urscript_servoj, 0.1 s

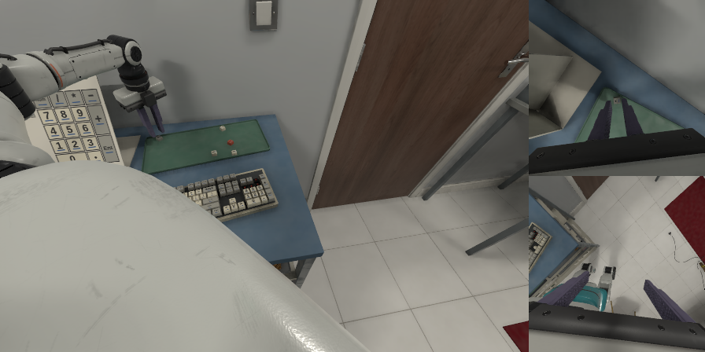R joints 161 40 -116 100 -36 106 -125, 314 -200 1265, 0 0 -100, 0 -100 0, 128. L joints 61 89 -69 63 86 -80 69, 331 731 895, -1 12 -99, 100 7 0, 24. Torso joints 370. Base. Head 41 49. Camera 129 52 1337, 50 44 -75, 66 -75 0
servoj([2.8023, 0.6973, -2.0223, 1.7405, -0.6260, 1.8455, -2.1817]) # right
rq_move(0) # right
servoj([1.0637, 1.5486, -1.2008, 1.0966, 1.5085, -1.4034, 1.2002]) # left
rq_move(208) # left
set_torso([0.370])
set_base([0.000, 0.000, 0.0000])
set_head([0.7197, 0.8495])

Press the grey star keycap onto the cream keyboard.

servoj([2.8017, 0.6964, -2.0223, 1.7400, -0.6260, 1.8453, -2.1818]) # right
servoj([1.0441, 1.5369, -1.2137, 1.0810, 1.5202, -1.3726, 1.1968]) # left
set_base([0.000, 0.000, -0.0001])
